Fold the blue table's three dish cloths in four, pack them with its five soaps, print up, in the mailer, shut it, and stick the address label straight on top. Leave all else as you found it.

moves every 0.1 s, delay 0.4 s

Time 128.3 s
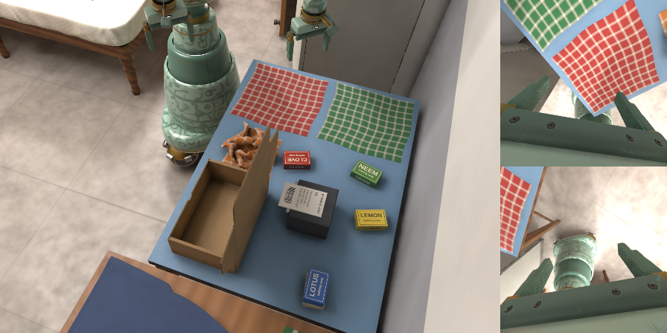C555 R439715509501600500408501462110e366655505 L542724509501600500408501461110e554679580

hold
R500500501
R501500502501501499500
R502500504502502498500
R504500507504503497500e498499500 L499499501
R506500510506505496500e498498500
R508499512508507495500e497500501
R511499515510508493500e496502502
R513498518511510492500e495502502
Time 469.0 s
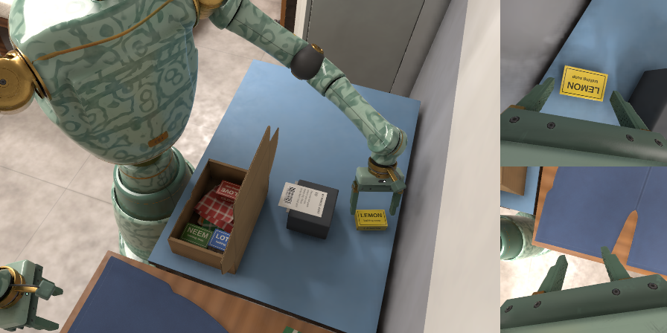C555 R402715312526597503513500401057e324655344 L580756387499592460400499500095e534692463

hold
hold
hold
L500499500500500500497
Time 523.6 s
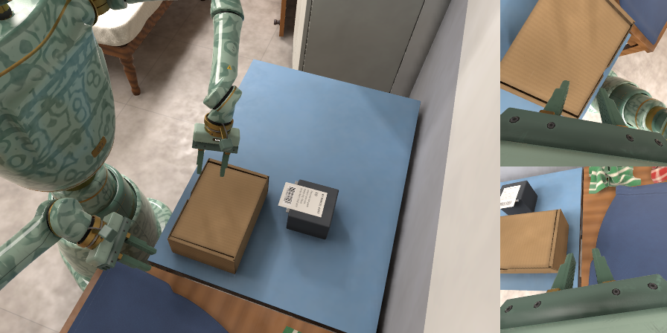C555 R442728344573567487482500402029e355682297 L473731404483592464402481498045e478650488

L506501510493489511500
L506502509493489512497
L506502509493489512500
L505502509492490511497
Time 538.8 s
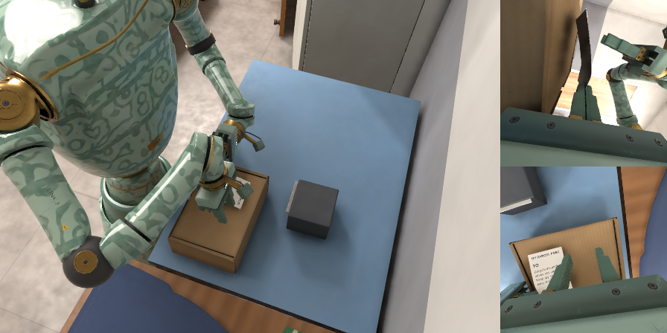C555 R484724373516598494466499406039e425683324 L473733403467501406499400499000e459721519

hold
hold
R500500502 L500500501500500501500
R501501504 L500501501501500502500
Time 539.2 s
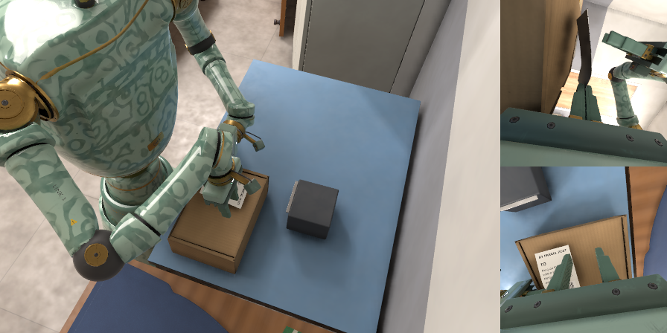C555 R486724376513599495466500406039e430682327 L473733403466501406499400499000e459721519

R503502506 L500502500501501503500
R504503509 L500502500501501503500
R504504511 L500503500501500503500
R504504512 L500503500501500504500
R504503512 L499503500501501504500
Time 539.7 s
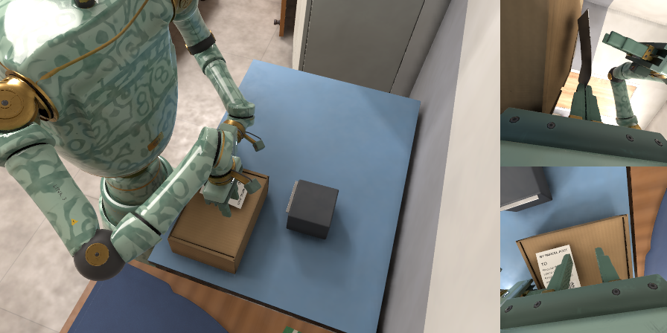C555 R486725377513599495466500406039e430682327 L473733403466501406500400498000e459721519

R505503511 L499503500501501504500
R505504511 L500502500501501503500
R504504511 L500502500501501503500
R504504511 L500502500501500503500
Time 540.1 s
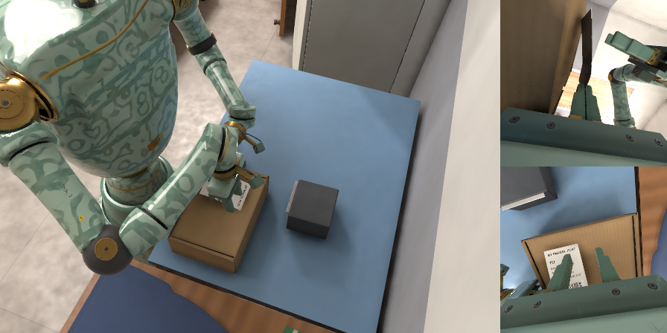C555 R488726382513599495466500406039e434683331 L473734403466501406507400497000e460721518

R504504511e505506510 L500501500500500502500
R504506509e504508510 L500500500500500501500
R503508507 L500500500
R502509507
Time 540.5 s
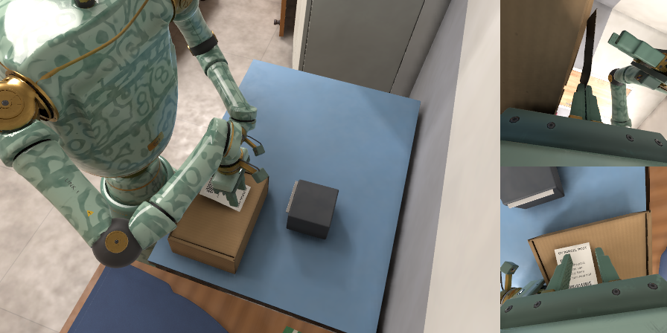C555 R491728386513599495466500406039e437684335 L473736403464500407512401495000e460721518

R501509505
R500507503
R500505502
hold
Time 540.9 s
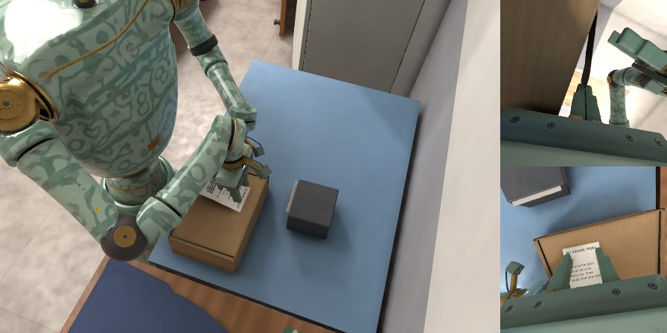C555 R492731390513599495466500406039e438687338 L473736403464500407513401495000e460721518

R500500501
hold
hold
R500501500
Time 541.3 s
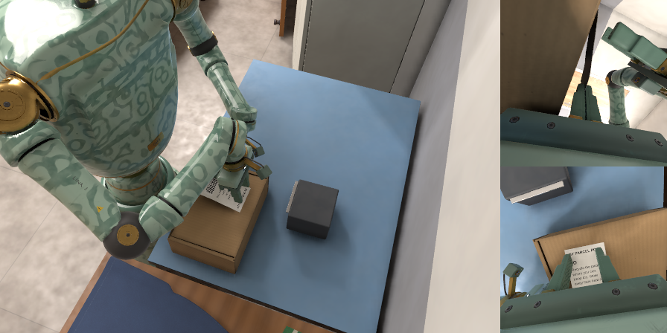C555 R493734391513599495466500406039e438689340 L473736403464500407513401495000e460721518

R500502500
R499504499
R499505499
R500506499
R500506499
